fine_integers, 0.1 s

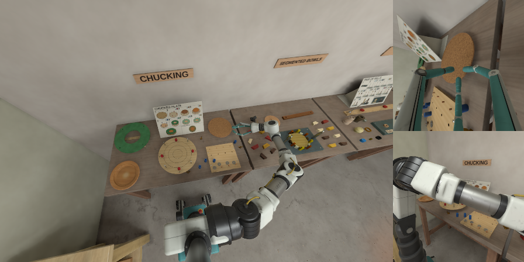R 639 -444 52, 41 74 -53, -30 -44 -85, 25, tips 0 -19 200, 17 10 199, -16 9 199. Base. Head -10 58. Camera 89 -24 1006, 52 -9 -85, -17 -98 -1
63886,-44429,5154,-20558,5840,-2706,2534,0,-1916,19979,1661,982,19946,-1621,946,19945,0,0,0,-1744,10116

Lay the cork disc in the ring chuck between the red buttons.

64036,-45128,3860,-20582,5524,-3110,2617,0,-1961,19995,1726,982,19982,-1664,984,19964,4,-1,-2,-1734,10118
